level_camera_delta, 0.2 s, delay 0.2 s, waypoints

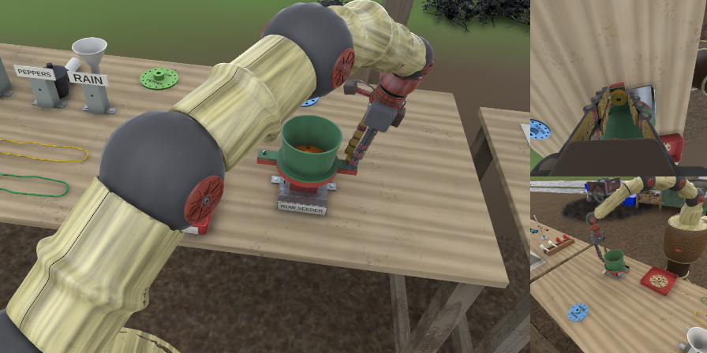R 247 712 792, -19 98 6, -30 0 -95, 35. Camera 829, 4 71 71, 100 -5 0

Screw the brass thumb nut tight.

R500500502500406500491
